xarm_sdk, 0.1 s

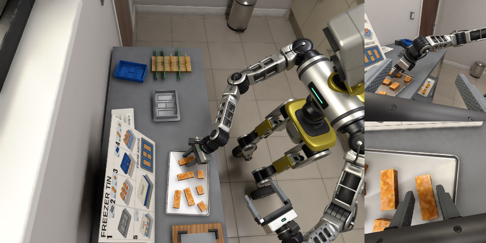R 624 20 24, 57 1 -82, 1 -100 0, 38. L 452 261 221, 16 -99 -7, -99 -15 -8, 110. Base. Camera 827 335 1028, -21 -44 -87, -95 30 8
right.set_servo_cartesian([623.7, 20.2, 24.0, -179.8, -34.9, 0.7])
right.set_gripper_position(297)
left.set_servo_cartesian([452.3, 261.2, 220.5, -131.1, -83.9, -129.9])
left.set_gripper_position(850)
base.move(0.0, 0.0, 0.0)

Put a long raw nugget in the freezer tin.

right.set_servo_cartesian([623.8, 20.4, 24.3, -179.8, -35.0, 0.9])
right.set_gripper_position(3)
